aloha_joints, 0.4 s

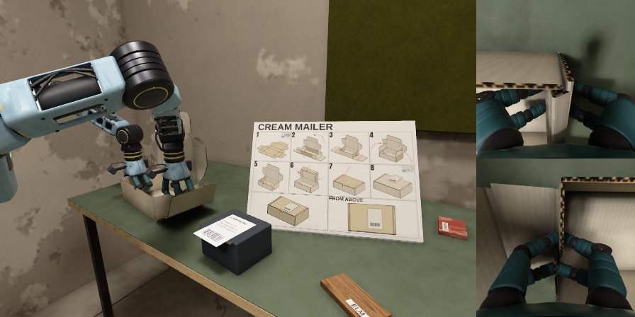R joints 111 27 -129 96 -72 61 147, 484 -125 34, 0 0 -100, -1 100 0, 0, tips 19 0 128, 19 13 128, -19 7 106, -19 -6 106. L joints 103 30 -123 100 97 -63 -25, 461 118 3, 0 0 -100, -1 100 0, 23, tips 19 18 109, 19 -21 109, -19 -21 109, -19 19 109. Torso joints 613. Base. Camera 90 -826 374, 66 71 -26, 73 -69 -4
[1.792, 0.521, -2.139, 1.741, 1.693, -1.094, -0.428, 0.21, 0.019, 0.018, 0.109, 0.019, -0.021, 0.109, -0.019, -0.021, 0.109, -0.019, 0.019, 0.109, 1.937, 0.467, -2.243, 1.668, -1.254, 1.062, 2.569, 0.00, 0.019, 0.000, 0.128, 0.019, 0.013, 0.128, -0.019, 0.007, 0.106, -0.019, -0.006, 0.106, 0.613, 0.000, 0.000, 0.000]

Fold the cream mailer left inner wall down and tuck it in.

[1.793, 0.527, -2.139, 1.744, 1.692, -1.094, -0.431, 0.16, 0.019, 0.011, 0.109, 0.019, -0.022, 0.109, -0.019, -0.021, 0.110, -0.019, 0.011, 0.109, 1.934, 0.467, -2.245, 1.666, -1.257, 1.059, 2.571, 0.00, 0.018, 0.017, 0.118, 0.019, -0.006, 0.119, -0.019, -0.002, 0.099, -0.019, 0.002, 0.099, 0.613, 0.000, 0.000, 0.000]
